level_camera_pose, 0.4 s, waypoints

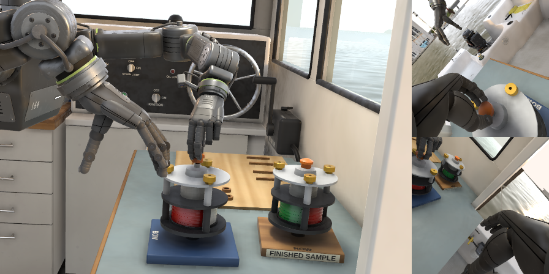R -97 198 643, 0 100 1, 97 0 23, 81, tips 13 -10 103, 18 89 104, 3 90 105, -11 90 102, -24 88 86. L 1 261 978, 0 100 0, 20 0 98, 22, tips 11 -20 105, 20 -54 106, 5 -54 105, -9 -36 47, -18 -35 43. Base. Camera 467, 2 23 97, 100 -7 0
R476550411500600501597500523081t500500500i500500500m500500500r500500500l500500500 L500565494500600500520500598022t500500500i500500500m500500500r500500500l500500500 B500500500

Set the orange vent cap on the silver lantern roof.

L500568495500600500520500598006t502487497i499508498m500504498r500501500
